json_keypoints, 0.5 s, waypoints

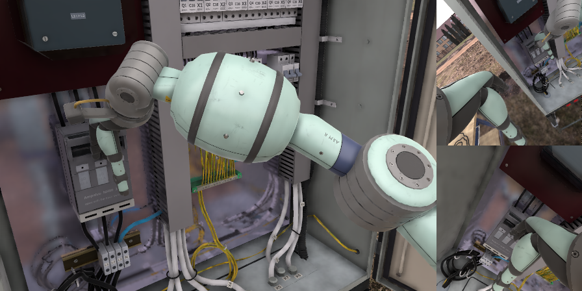R 665 53 1412, 18 0 -98, 98 1 18, 96, tips 15 -12 123, 21 106 124, 4 101 127, -13 107 122. L 426 273 1537, 0 0 -100, -100 0 0, 96, tips 15 12 123, 21 -106 124, 4 -106 125, -13 -107 122. Camera 104 193 1664, 79 -49 -37, -54 -84 -3
{"right": {"points": [643.2, 52.5, 1530.2, 608.1, 52.2, 1401.6, 722.1, 53.7, 1422.8], "thumb": [15.0, -12.1, 123.0], "index": [21.1, 105.7, 124.2], "middle": [4.4, 101.1, 126.6], "ring": [-12.5, 106.7, 121.6]}, "left": {"points": [425.6, 272.5, 1657.2, 367.9, 272.7, 1537.1, 483.9, 273.1, 1537.3], "thumb": [15.0, 12.0, 123.1], "index": [21.1, -105.6, 124.2], "middle": [4.0, -106.2, 125.3], "ring": [-12.5, -106.9, 121.5]}}

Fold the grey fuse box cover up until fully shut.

{"right": {"points": [577.1, 51.0, 1528.6, 541.6, 50.9, 1400.2, 655.7, 52.2, 1420.9], "thumb": [14.9, -12.0, 123.1], "middle": [4.4, 107.4, 125.0]}, "left": {"points": [427.9, 272.5, 1656.5, 370.1, 272.7, 1536.5, 486.1, 273.0, 1536.6]}}
